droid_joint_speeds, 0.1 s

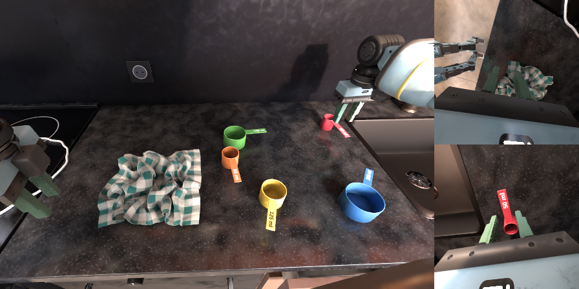R joints 106 50 -79 49 82 -94 3, 589 -522 996, 0 0 -100, 7 100 0, 37. L joints 111 54 -75 122 99 -102 -21, 400 235 1071, 0 0 -100, 100 0 0, 32. Torso joints 459. Base. Head -12 44. Camera 161 -17 1380, 71 -15 -69, -21 -98 0

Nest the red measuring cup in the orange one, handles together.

[-0.19, 0.00, 0.03, 0.04, -0.02, 0.17, 0.03, 0.73, 0.00, 0.01, 0.00, 0.01, 0.00, 0.00, 0.00, 0.71, 0.000, 0.000, 0.000, 0.00, 0.00, 0.00]
